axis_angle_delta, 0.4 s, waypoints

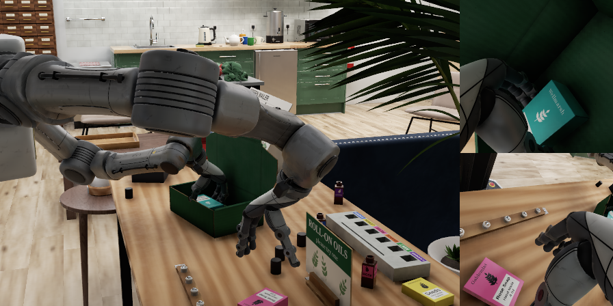R 451 -453 109, 2 -10 -99, -23 97 -10, 104, tips 9 -10 133, 25 112 135, 7 111 136, -11 111 131. L 615 46 28, -11 28 -96, -99 0 11, 63, tips 12 -11 134, 25 -90 135, 7 -90 136, -11 -91 132. Base. Camera -139 -1224 571, 53 81 -26, 83 -55 -1

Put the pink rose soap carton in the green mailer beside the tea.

right position: -1.4 -0.8 -2.2; gripper: 8.0; thumb: 0.2 1.3 0.1; index: 0.0 -1.4 0.1; middle: 0.0 -1.6 0.0; ring: 0.0 -1.4 0.0
left position: 0.0 0.0 6.6; thumb: 0.0 0.0 0.0; index: 0.0 0.0 0.0; middle: 0.0 0.0 0.0; ring: 0.0 0.0 0.0
base: 0.0 0.0 0.0
